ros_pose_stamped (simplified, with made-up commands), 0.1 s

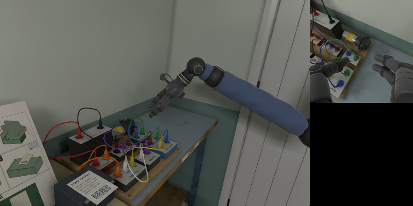R 861 -305 966, 60 4 -80, 6 -100 -1, 64, tips 0 -44 170, 15 43 172, -15 42 172. Base. Camera 742 553 1304, 13 -94 -33, -98 -16 8
pose: {position: {x: 0.8612, y: -0.3053, z: 0.9660}, orientation: {x: -0.949, y: -0.027, z: -0.315, w: 0.012}}
gripper: {position: 0.0641}
thumb: {thumb_x: 0.0000, thumb_y: -0.0439, thumb_z: 0.1702}
index: {index_x: 0.0152, index_y: 0.0431, index_z: 0.1721}
middle: {middle_x: -0.0152, middle_y: 0.0423, middle_z: 0.1718}
base: {forward: 0.0000, left: 0.0000, turn_left: 0.000}

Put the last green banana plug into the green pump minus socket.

pose: {position: {x: 0.8440, y: -0.3504, z: 0.9875}, orientation: {x: -0.924, y: -0.015, z: -0.380, w: -0.026}}
thumb: {thumb_x: 0.0000, thumb_y: -0.0443, thumb_z: 0.1698}
index: {index_x: 0.0152, index_y: 0.0434, index_z: 0.1720}
middle: {middle_x: -0.0152, middle_y: 0.0421, middle_z: 0.1718}
base: {forward: -0.0001, left: 0.0000, turn_left: 0.000}
